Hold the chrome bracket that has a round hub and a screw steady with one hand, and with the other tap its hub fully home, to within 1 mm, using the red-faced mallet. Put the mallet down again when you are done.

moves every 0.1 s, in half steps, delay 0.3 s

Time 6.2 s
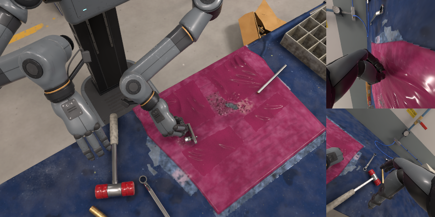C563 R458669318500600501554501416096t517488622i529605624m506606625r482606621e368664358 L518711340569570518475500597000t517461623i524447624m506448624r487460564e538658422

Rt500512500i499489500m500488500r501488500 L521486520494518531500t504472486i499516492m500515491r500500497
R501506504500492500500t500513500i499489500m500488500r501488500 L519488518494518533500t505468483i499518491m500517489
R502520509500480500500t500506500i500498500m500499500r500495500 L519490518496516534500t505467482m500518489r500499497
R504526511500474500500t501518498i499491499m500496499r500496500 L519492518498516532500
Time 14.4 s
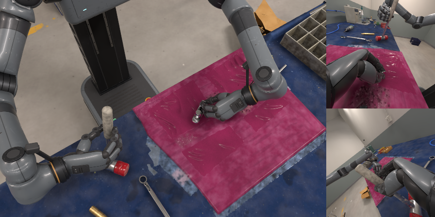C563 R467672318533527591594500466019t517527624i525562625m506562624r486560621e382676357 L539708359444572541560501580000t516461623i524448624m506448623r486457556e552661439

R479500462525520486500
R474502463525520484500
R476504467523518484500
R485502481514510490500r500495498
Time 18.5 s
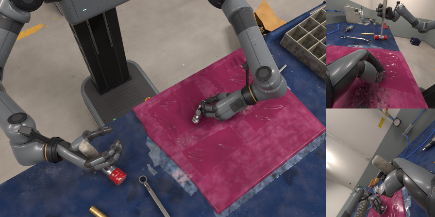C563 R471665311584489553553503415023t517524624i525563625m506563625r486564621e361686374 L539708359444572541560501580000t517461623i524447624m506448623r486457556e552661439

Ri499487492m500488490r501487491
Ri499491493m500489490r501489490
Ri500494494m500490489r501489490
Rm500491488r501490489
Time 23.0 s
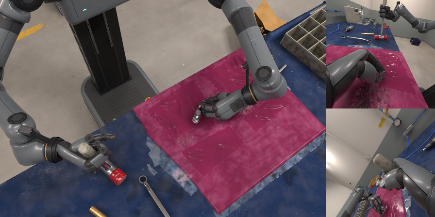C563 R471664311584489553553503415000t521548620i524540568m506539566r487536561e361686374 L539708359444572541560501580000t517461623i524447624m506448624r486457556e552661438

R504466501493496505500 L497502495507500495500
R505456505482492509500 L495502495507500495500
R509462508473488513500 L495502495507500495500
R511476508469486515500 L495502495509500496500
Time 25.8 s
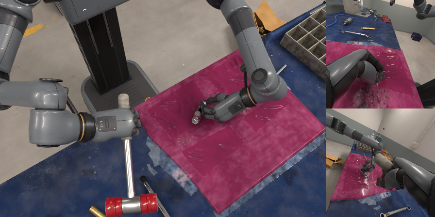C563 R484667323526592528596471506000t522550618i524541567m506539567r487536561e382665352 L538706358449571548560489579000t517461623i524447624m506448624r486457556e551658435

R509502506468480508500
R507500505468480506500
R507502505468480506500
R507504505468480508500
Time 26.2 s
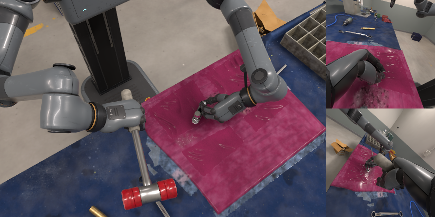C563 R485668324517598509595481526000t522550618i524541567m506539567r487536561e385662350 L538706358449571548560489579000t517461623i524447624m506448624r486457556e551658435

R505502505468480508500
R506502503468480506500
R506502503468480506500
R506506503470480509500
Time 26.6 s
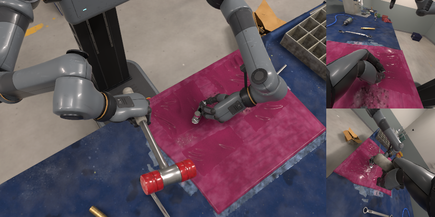C563 R487669325510599487589497546000t522550618i524541567m506539567r487536562e388660349 L538706358449571548560489579000t517461623i524447624m506448624r486457556e551658435

R506504503470480509500
R506504503472480509500
R504506503472478509500
R504506503472478509500
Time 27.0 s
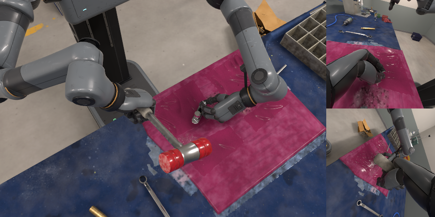C563 R488670325508595469581512557000t522550618i524541567m506539567r487536562e390657348 L538706358449571548560489579000t517461623i524447624m506448624r486457556e551658435

R504506501472480509500
R504506501472480509500
R504506501472480509500
R504506501474480509500
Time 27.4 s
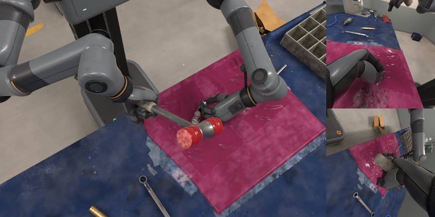C563 R489671326507586449568533566000t522550618i524541567m506539567r487536562e392655347 L538706358449571548560489579000t517461623i524447624m506448624r486457556e551658435

R502508498474478509500
R502508498474478511500
R502508498474480511500
R502508498474480511500
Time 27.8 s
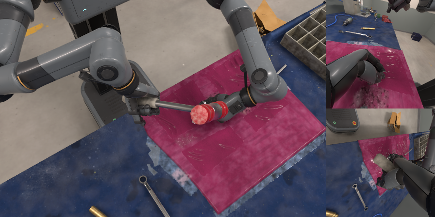C563 R490672325509575434553552567000t522550618i524541567m506539567r487536562e394654347 L538706358449571548560489579000t517461623i524447624m506448624r486457556e551658435

R502508498474480511500
R503508496475480512500
R501508496475480512500
R501510496475482512500
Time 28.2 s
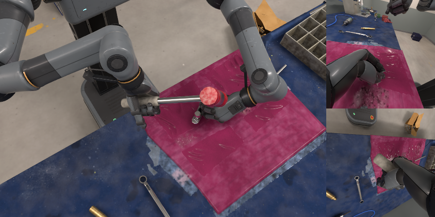C563 R491674324514561422535571561000t522550618i524541567m506539567r487536562e395652347 L538706358449571548560489579000t517461623i524447624m506448624r486457556e551658435

R501510496477482514500
R501510496477480514500
R503508494477482514500
R503508494477482516500 Lt508461476m500517490
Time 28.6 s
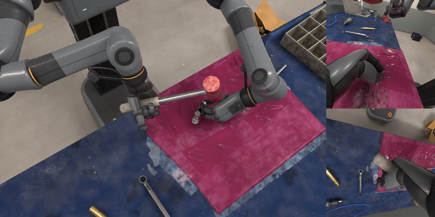C563 R492675323520546414518585550000t522550618i524541567m506539567r487536562e396651346 L538706358449571548560489579000t517461623i524447624m506448624r486457556e551658435

R501508496479484514500
R498506498489490506500
Rt502507497i500502496m500502498
Rt502507496i500502495m500503496r500502495
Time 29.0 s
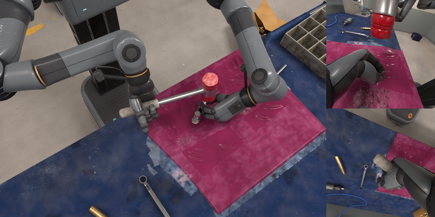C563 R493677322528533410499594534000t522550618i524540567m506539567r487536562e397650346 L538706358449571548560489579000t517461623i524447624m506448624r486457556e551658435

Ri500501494r500502494
R499504496i500500493m500502495
R492524486504496499500t501506497i500500492m500502494r500502493 L499506496502508500500
R484546477506492501500 L499506492502516500500
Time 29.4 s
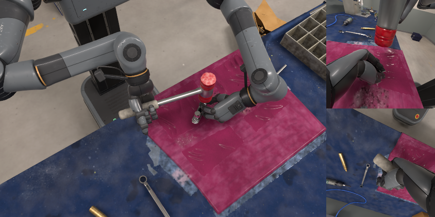C563 R492677322530530409496595530000t522552617i524541567m506539567r487536561e397650346 L538706358449571548560489579000t517461623i524447624m506448624r486457556e551658435

R479558470508492501500 L500504488500518498500
R481556470508492499500 L499504492500518498500
R489546484
R495538495 L496504499502504498500
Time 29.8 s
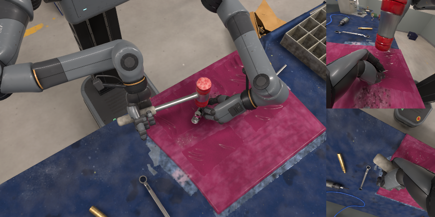C563 R490684319532532411493595531000t522552617i524540567m506539565r487536559e394651347 L539706357452571552566489575000t517461623i524447624m506448624r486457556e547657430

R500532502 L496506499
R502530502
R500518498
hold
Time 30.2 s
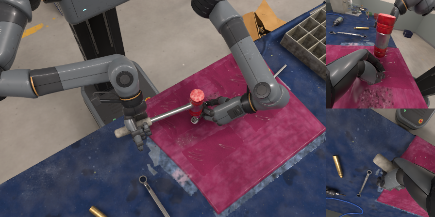C563 R488695316534534412492594533000t522552617i524540567m506538565r487536559e390655348 L539706357456571555570489570000t517461623i524447624m506448623r486457556e539654422

hold
hold
hold
R496460499509500485500e478478500
R492422499513500472500e455466504
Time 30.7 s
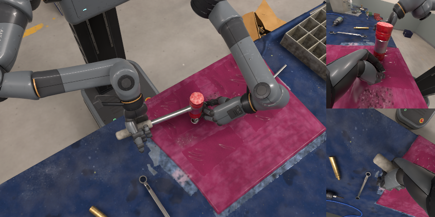C563 R489698316534534412492594533000t522552616i524540567m506538565r487536559e390657348 L539706357456571555570489570000t517461623i524447624m506448624r486457556e538654421

R488406498513500464500e448466509
R488408498513500464500e449466511
R490410498514500466500
R492408497514500466500
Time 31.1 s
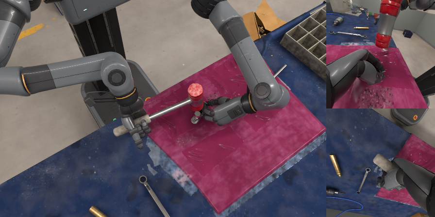C563 R488690316538534414500593536000t522552617i524540567m506538565r487536559e386653348 L540706357456571555570489570000t517461623i524447624m506448624r486457556e538654421

R492410497512500466500
R491410496512500466500
R491410496512500466500
R491412496512500468500
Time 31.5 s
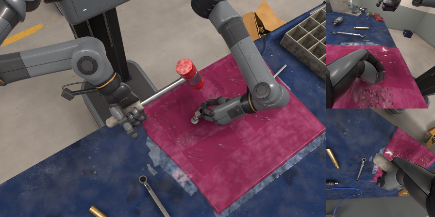C563 R486667315546530416526586545000t522552617i524540567m506538565r487536559e375646351 L539706357456571555570489570000t517461623i524447624m506448623r486457556e538654421

R491412496514500468500
R492416497514502468500
R494448497508502479500
hold
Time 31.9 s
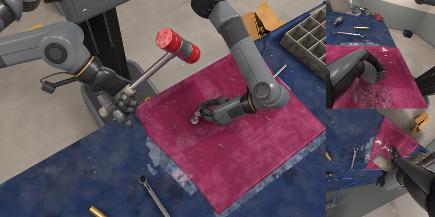C563 R485649315552525418543575550000t522552617i524540567m506538565r487536559e368641354 L539706357456571555570489570000t517461623i524447624m506448623r486457556e538654421

R500500498
hold
R500500500500500500500
R500502502492502497500
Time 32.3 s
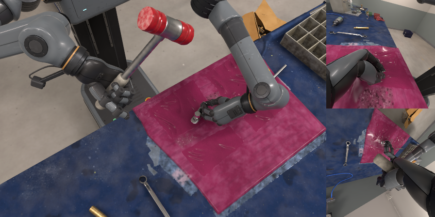C563 R483638315554521419554565553000t522552617i524540567m506538565r487535559e364638356 L539706357456571555570489570000t517461623i524447624m506448623r486457556e538654421

R499502504487506494500
hold
R502522500497502506500
R511636498490502545500
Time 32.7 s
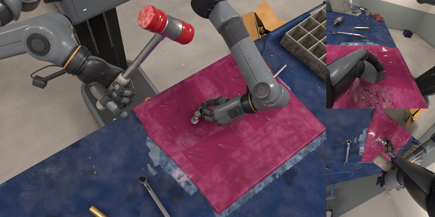C563 R484638315553517417555567549000t522552617i524540567m506538565r487535559e364638356 L539706357456571555570489570000t517461623i524447624m506448623r486457556e538654421

R521756498480500586500
R526808501477500602500
R528802505477500602500
R508622510490500541500
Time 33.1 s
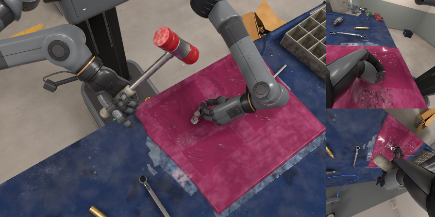C563 R484659315548521415539582542000t522552617i524540567m506538565r487535559e367642355 L539706357456571555570489570000t517461623i524447624m506448623r486457556e538654421

R487364504513500454500
R468228498524502411500i500503497m500504500r500506503
R470180499528498393500m500505500r500506503 L492500501
R480238500524496411500m500506501e410418545
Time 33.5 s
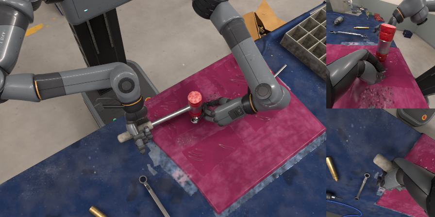C563 R488698316536531412499595532000t522552617i524540566m506538565r487535558e389659349 L540707357456571555570489570000t516461623i524447624m506447624r486457556e539654422

R494360501513498452500t501506497r500505501e461456525
R509526498499500506500i500501494m500503496r500504498 L500508498
R517688495487500561500i500500492m500501493r500502494
R523784498479500594500
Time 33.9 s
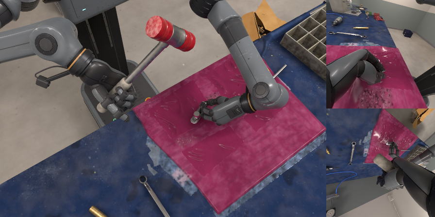C563 R483639316552515416555570546000t522553616i525541568m506541568r487538563e365640356 L539706357457571555570489570000t517461622i524447624m506448623r486457556e538654421

R526808503475500603500
R523754508478500587500i500502496m500500497r500500497
R504558509494500519500m500501497r500501495
R487394506513500464500i500501495m500503496r500503495
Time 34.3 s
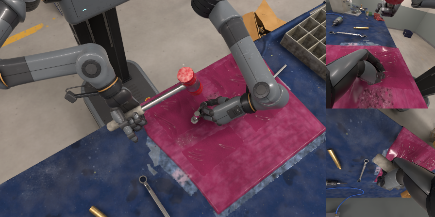C563 R486683315541528413514592537000t522553616i525541567m506540566r487537561e375649351 L539706357456571555570489570000t517461622i524447624m506448623r486457556e539655422

R484394501510500467500i500501494r500503496 L494502501
R494454499504498487500i500500492r500503496
R503496496r500503497 L500506498
hold
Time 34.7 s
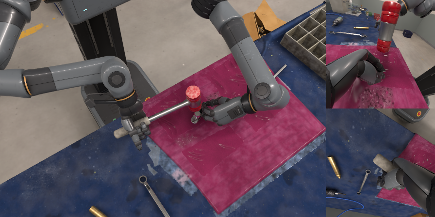C563 R487690316538529412506594533000t522553616i525541567m506539566r487536560e384656349 L539706357456571555570489570000t517461622i524447624m506448623r486457556e538654421

hold
hold
R498498500503500496500
hold
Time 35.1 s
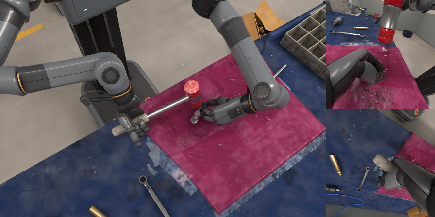C563 R487688316539529413507594534000t522553616i524540567m506539566r487536560e382654349 L540706357456571555570489570000t517461622i524447624m506447624r486457556e539655422

R500498500
hold
hold
hold
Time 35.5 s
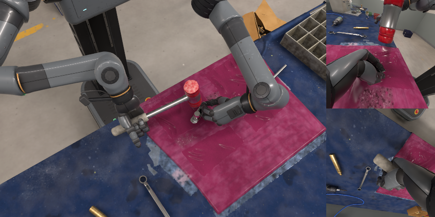C563 R487688316539529413507594534000t522553616i524540567m506539566r487536560e382654349 L539706357456571555570489570000t517461622i524447624m506448624r486457556e539655422

R498484498504500491500
R489400496508502465500
R479310494515502438500
R472270495518500424500
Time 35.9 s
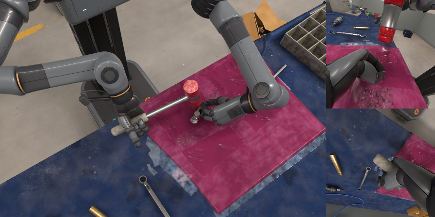C563 R486688316539529413507594534000t522553616i524540567m506539566r487536560e382654349 L539706357456571555570489570000t517461622i524447624m506448624r486457556e539655422

R474282495517500428500
R486362497511500453500
R501476496504500491500
R517632495490500541500
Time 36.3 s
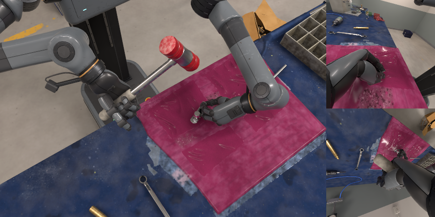C563 R482648315548516414547578541000t522553616i524540567m506539566r487536560e367642354 L539706357456571555570489570000t517461622i524447624m506448623r486457556e539654422

R527756497481500584500 L498506498
R532808504475500603500
R533800508475500601500
R512618510491500539500
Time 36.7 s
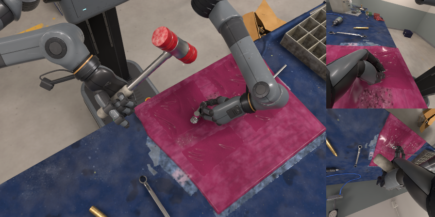C563 R483657314547519414539583539000t522553616i524540567m506539566r487536560e366641355 L539706357456571555570489570000t517461622i524447624m506448623r486457556e539655422

R485366503512500455500e433444508 L498504500
R462228497524502411500i500503496m500503498r500505500
R462180497528500391500i500503497m500504498
R474236499524498411500r500504498
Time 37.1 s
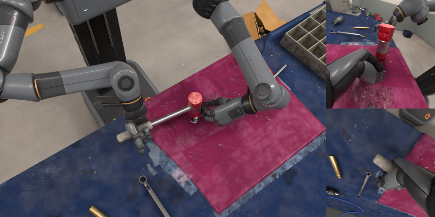C563 R488696315536528411498596529000t522552616i524540567m506539566r487536560e389659349 L540707357456571555570489570000t516461622i524447624m506447624r486457556e539655422

R493366503512496455500i500502495m500503496r500503496 L500506498
R509526498499498506500i500501494m500502495r500502495
R521688494487500561500i500500493m500502494r500502493
R529786497479502594500
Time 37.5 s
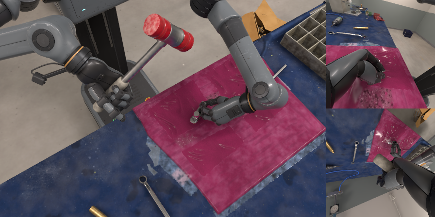C563 R481637315549513414555571543000t522554615i525541567m506540567r487537562e364638357 L539706357457571555570489570000t517461622i524447624m506448623r486457556e538654421

R534808504475500601500
R528750511479500584500
R503518507499500508500 Lt506461476
R476300500521500433500
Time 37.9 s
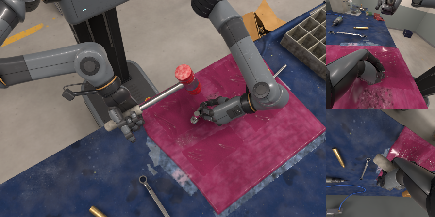C563 R485681314540526412514593534000t522553616i524540567m506539565r487536560e375648351 L539706357456571555570489570000t517461622i524447624m506448624r486457556e539655422

R462198497527500399500i500503496m500503499r500504501
R464188499527500395500m500504499r500505502e380390553
R482286501519498428500m500505500r500506502e432428540
R500424500m500504498
